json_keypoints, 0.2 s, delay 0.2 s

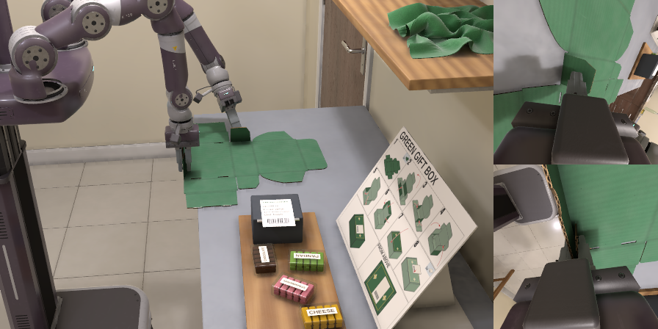R 401 -77 890, 0 1 -100, 100 0 0, 13. L 569 115 909, 29 -57 -77, 2 -80 60, 0. Base. Camera 460 -1665 1768, 7 87 -49, 100 -9 -2
{"right": {"points": [400.6, -77.6, 1009.6, 384.1, -77.0, 889.6, 417.3, -76.9, 889.6]}, "left": {"points": [534.9, 182.6, 1001.9, 569.6, 106.7, 915.1, 569.2, 122.8, 903.2]}, "base": [0.0, 0.0, 0.000]}

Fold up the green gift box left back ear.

{"right": {"points": [401.0, -77.4, 1009.0, 387.4, -77.4, 889.0, 413.7, -77.2, 888.9]}, "left": {"points": [535.7, 150.4, 972.3, 570.3, 74.1, 885.9, 570.0, 90.1, 873.9]}, "base": [0.1, -0.2, 0.000]}
